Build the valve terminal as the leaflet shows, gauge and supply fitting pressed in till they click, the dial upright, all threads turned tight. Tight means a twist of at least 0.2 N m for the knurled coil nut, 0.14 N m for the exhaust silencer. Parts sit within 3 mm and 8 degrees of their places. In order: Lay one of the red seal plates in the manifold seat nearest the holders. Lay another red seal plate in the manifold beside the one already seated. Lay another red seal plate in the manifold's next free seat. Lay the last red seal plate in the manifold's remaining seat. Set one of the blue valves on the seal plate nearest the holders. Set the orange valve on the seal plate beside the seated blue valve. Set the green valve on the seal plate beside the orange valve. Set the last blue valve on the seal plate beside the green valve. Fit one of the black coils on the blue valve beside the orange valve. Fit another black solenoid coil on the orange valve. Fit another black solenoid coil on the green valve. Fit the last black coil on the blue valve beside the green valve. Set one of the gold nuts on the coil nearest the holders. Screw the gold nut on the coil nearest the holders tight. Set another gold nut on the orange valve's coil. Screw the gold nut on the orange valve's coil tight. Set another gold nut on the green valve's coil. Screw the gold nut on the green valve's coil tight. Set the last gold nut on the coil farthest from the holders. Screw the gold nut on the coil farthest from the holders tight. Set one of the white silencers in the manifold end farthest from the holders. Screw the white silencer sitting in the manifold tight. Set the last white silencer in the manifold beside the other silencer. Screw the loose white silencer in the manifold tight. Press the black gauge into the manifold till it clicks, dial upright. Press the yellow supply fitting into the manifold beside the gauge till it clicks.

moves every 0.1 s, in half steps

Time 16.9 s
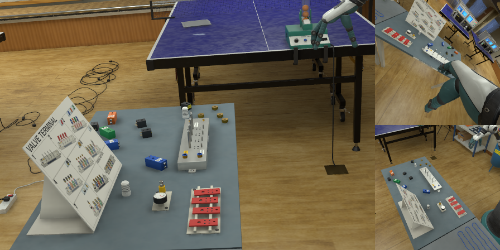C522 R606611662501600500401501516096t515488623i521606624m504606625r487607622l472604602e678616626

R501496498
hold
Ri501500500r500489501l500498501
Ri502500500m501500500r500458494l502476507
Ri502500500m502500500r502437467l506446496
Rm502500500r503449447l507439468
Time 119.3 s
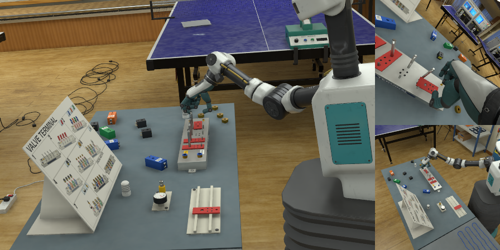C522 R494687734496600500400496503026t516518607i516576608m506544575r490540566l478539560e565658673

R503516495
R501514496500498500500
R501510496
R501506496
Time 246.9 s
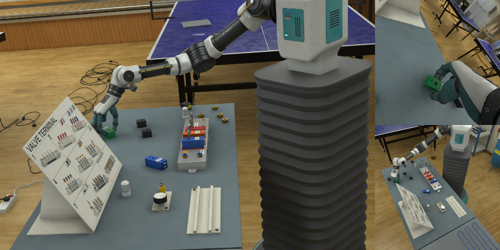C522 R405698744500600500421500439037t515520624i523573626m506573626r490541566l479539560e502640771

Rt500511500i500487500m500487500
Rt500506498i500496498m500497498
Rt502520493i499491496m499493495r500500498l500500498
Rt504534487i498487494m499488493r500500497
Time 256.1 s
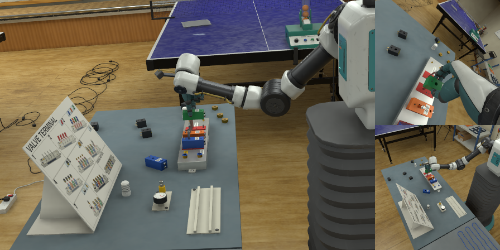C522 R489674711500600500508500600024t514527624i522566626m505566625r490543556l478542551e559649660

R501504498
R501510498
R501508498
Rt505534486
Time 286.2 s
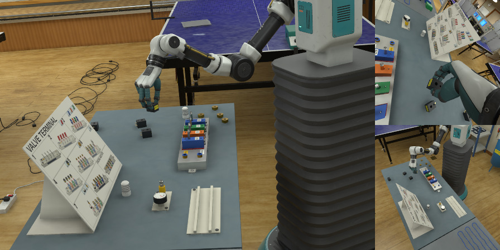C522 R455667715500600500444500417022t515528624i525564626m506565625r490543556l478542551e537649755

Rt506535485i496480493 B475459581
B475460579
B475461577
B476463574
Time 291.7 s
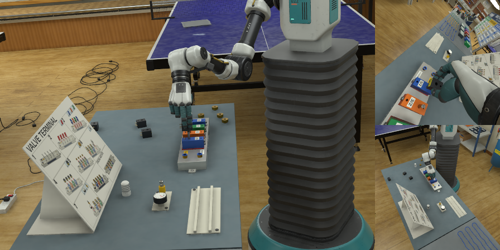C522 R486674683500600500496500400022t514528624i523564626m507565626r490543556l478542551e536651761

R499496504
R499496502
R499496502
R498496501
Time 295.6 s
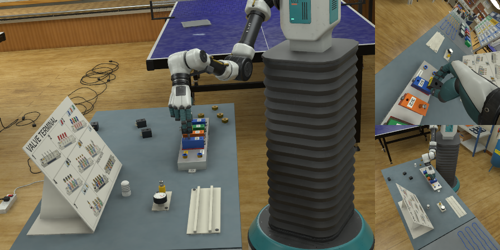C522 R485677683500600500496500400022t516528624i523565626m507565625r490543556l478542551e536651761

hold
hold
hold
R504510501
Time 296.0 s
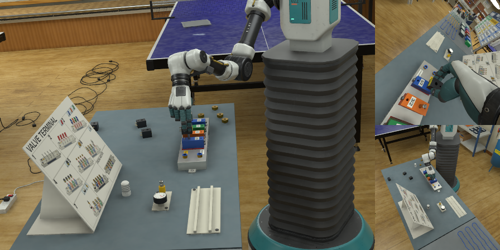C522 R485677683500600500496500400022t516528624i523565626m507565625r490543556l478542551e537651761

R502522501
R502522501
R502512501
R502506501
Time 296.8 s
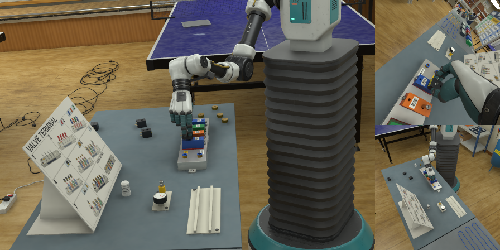C522 R485682683499600500496500400021t515528624i522565626m505565625r490543556l478542551e537652762

R502496501
R502490501
R502494501500502500500
R502500501
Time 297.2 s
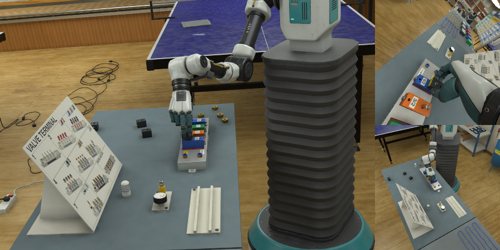C522 R485682683500600500495500400022t515528624i522565626m505565625r490543556l478542551e537652762

R502504501500502500500
R502506501
hold
hold
R502496501500498500500t502534486i499480493
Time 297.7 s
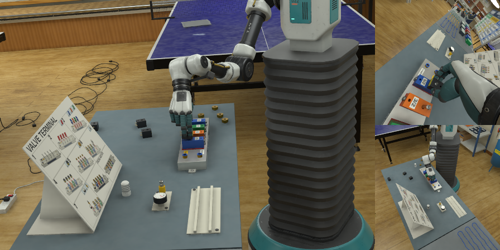C522 R485682683500600500494500400022t515528624i522565626m505565625r490543556l478542551e537652762

R502490501500496500500
R502494501500492500500
R502498501500490500500
R502502501
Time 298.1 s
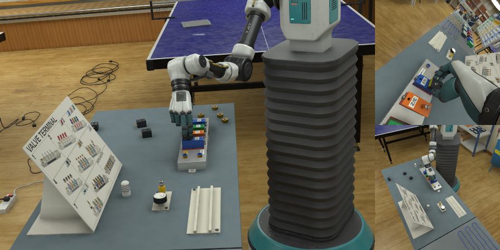C522 R485682683500600500499500400022t513528624i524564626m506565625r490543556l478542551e536652762

R502504501
hold
hold
Rt505534486
hold
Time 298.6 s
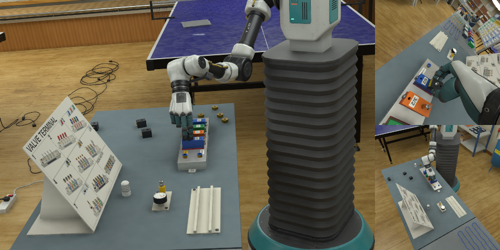C522 R485683683500600500500500400022t513528624i524564626m506565625r490543556l478542551e536652762

Rt504526491i497485495m500487495
Rt501509498i499495499m500495499
Rt500499500i500501500m500501500
Rt499497500i501503500m499503500
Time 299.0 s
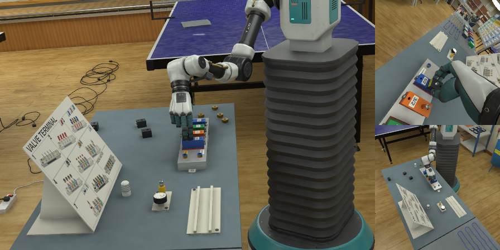C522 R485683683500600500500500400024t514527624i524565626m506566626r490543556l478542551e536652762

Rt500495500i500505500m499505500
Rt501492499i500509499m500509499r500498503l500499504
Rt501494500i499507499m501506499r500497504l500499503
Rt501498500i500503499m501502499r500498506l501498506
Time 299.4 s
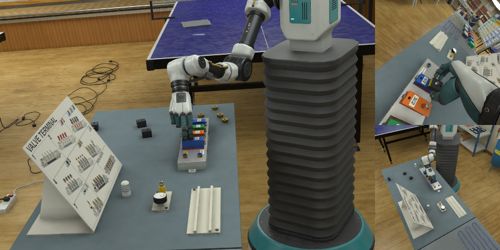C522 R485683683500600500500500400040t514519624i524574625m506575625r490540559l478541554e536652762

Rl501499503
R502484499t501501500i500499500m500499500l500500503
R501466502r500500502l500500502
R493442512500498500500r500500502
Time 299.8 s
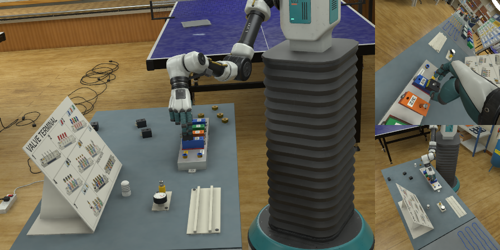C522 R485678683500600500500500400038t515520624i524573625m506574625r490540564l478540558e536651762

R483434529500496500500r500500502
R458452559500494500500r500500502l501500501
R434480586500490500500
R421496600500488500500
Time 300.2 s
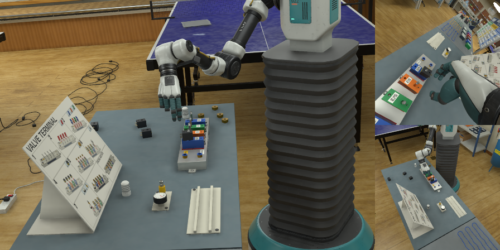C522 R476671694500600500505500400038t515520624i524573625m506574625r490540566l479539559e525650770

R419498600500490500500
R421496600500490500500
R425498599500488500500
R427502596500488500500
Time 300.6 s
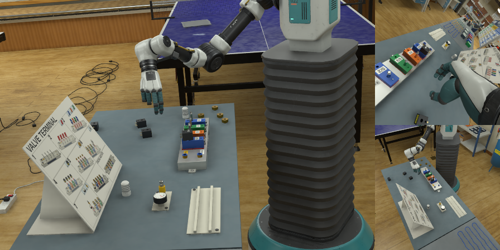C522 R457671719500600500514500401038t515520624i524573625m506574625r490540566l479540559e510645789

R427510592500490500500
R438534579500492500500
R453558562500494500500
R474566536500496500500
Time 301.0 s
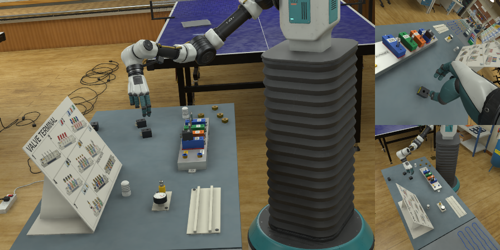C522 R444681735500600500520499402038t515520624i524573625m506574625r490540566l479540559e504639799

R490562517501498502500
R500546506
R502526501
R502508499
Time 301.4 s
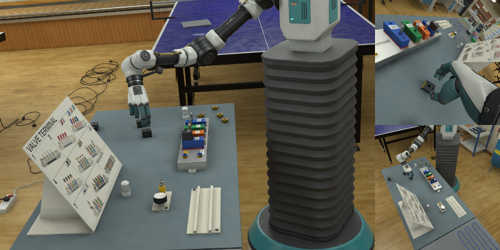C522 R443690736500600500520500402038t515520624i524573625m506574625r490540566l479540559e505641798

hold
R502496501
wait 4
R505502503t500498500i500502500m500502500
R507508502
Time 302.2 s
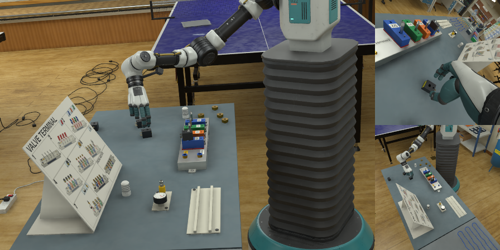C522 R443691736500600500520500402040t515519624i524574625m506575625r490540566l479540559e505641798

R509518504500502500500
R507526504
R507526502
R504522501500500500500
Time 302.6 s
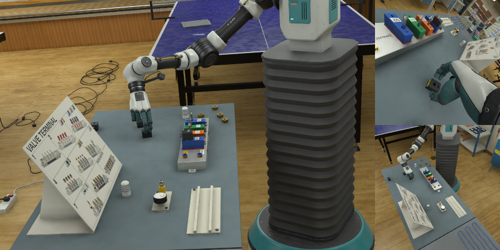C522 R444696737500600500520500402042t515518624i524575625m506576625r490540566l479540559e506642798

R504516501
R502508499
hold
hold
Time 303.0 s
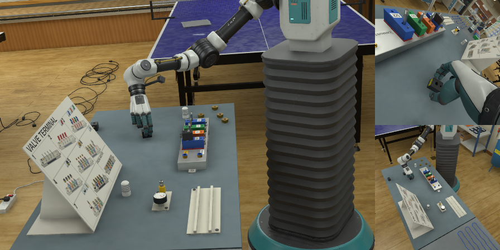C522 R444699736500600500520500402042t515518624i524575625m506576625r490540566l479540559e506642797

hold
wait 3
R505494503
hold
R502496501
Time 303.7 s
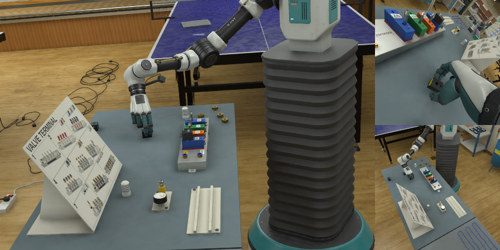C522 R444699737500600500519500402042t515518624i524575625m506576625r490540566l479540559e506643797

hold
Rt500506500i500495500m500495500
Rt500512500i500489500m500489500
Rt500512500i500489500m500489500
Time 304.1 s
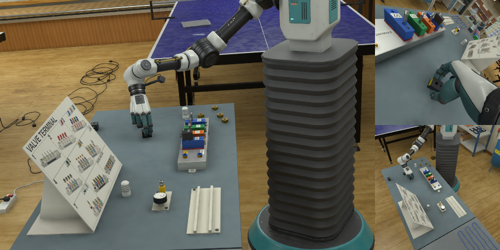C522 R444699737500600500519500402032t515523624i524570625m506571625r490540566l479540559e506642797

Rt500510500i500489500m500488500
Rt501504499i499499500m500498499
Rt502518494i498494497m500493496r500500498l500500499
Rt504531487i498488495m499488493r500500497l500500497
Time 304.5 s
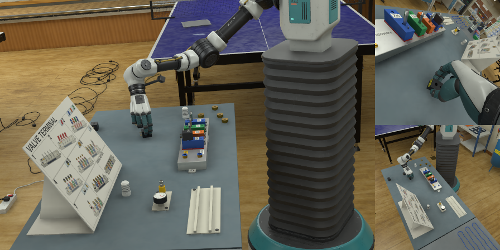C522 R444699737500600500519500402024t515527624i524566625m506566625r490540565l479540559e506642797

Rt504533486i498484494m499485493
R504492501t503532486i498482494m499483493r500500497
R504482501t503532487r500500497l501501498
R502466501l501501498
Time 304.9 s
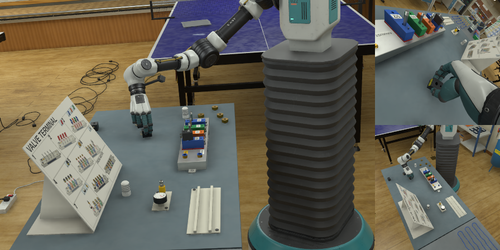C522 R444698737500600500519500402022t515529624i524566625m506566625r490540562l479540556e506643798

R502442501r500500497l501501498
R506420498l500500498
R511404495500502500500r500501497l500500498
R521402486500504500500
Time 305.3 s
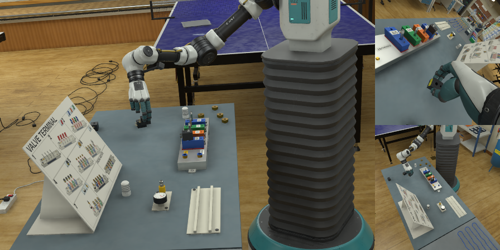C522 R445683736500600500519500402022t515529624i524566625m506566625r490540559l479541553e504641802

R539412467499506498500r500501498l500501498
R559428449499508498500
R577454432500512500500
R589476422500514500500r500501499
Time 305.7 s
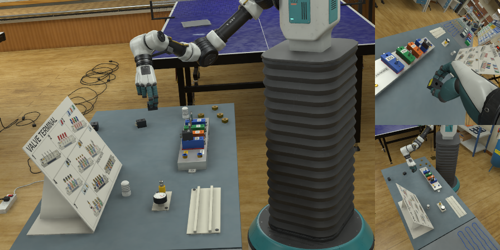C522 R454668728500600500514500401022t515529624i524566625m506566625r490541557l478541551e507643799

R592488417500516500500
R594494417500516500500
R594496417500516500500
R590498420500514500500
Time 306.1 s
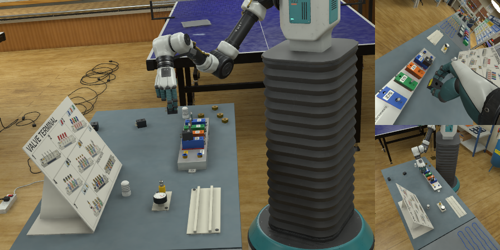C522 R475667707500600500500500400022t515529624i524566625m506566625r490542556l478542551e522653783

R570506438500512500500
R547512458500508500500
R524514481
R507510496
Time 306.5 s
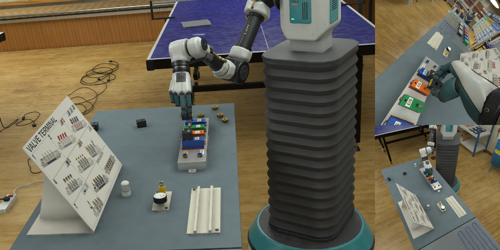C522 R486670697500600500494500400022t515529624i524566625m506566625r490542556l478542551e534656772

hold
R502498501
hold
hold
